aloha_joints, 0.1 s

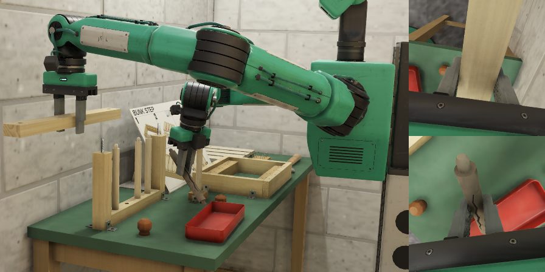R joints 88 -5 -88 94 -101 100 -51, 470 152 143, 17 -10 -98, -51 -86 0, 17. L joints 118 55 -111 77 105 -96 103, 647 463 288, 0 0 -100, 99 -13 0, 40. Torso joints 589. Camera 69 1591 475, 23 -96 -16, -97 -24 3
[2.061, 0.962, -1.938, 1.348, 1.824, -1.668, 1.792, 0.36, 1.536, -0.082, -1.538, 1.646, -1.766, 1.738, -0.892, 0.16, 0.589]

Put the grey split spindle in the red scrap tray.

[2.062, 0.962, -1.937, 1.349, 1.824, -1.670, 1.793, 0.27, 1.437, -0.030, -1.472, 1.697, -1.697, 1.690, -0.662, 0.00, 0.589]
